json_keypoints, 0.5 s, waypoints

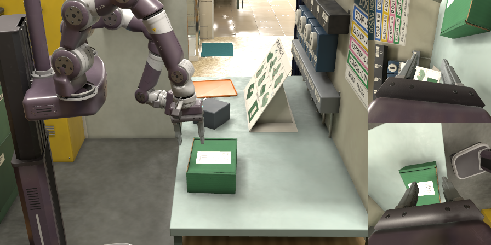R 397 -336 186, 10 -2 -99, -96 26 -10, 60. L 473 -23 137, 82 -55 -14, -14 4 -99, 60. Base. Camera 191 -1661 909, 12 89 -44, 99 -15 -3
{"right": {"points": [384.8, -333.8, 305.5, 435.2, -346.5, 190.2, 358.5, -326.1, 182.0]}, "left": {"points": [374.1, 43.2, 153.7, 466.9, -21.8, 97.7, 478.2, -24.8, 176.4]}, "base": [0.0, 0.0, 0.000]}

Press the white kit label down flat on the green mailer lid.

{"right": {"points": [366.8, -372.8, 319.7, 415.9, -386.4, 203.9, 339.1, -366.0, 196.5]}, "left": {"points": [374.4, 43.2, 153.8, 467.5, -21.6, 98.0, 478.6, -24.5, 176.7]}, "base": [-0.1, -0.2, 0.000]}
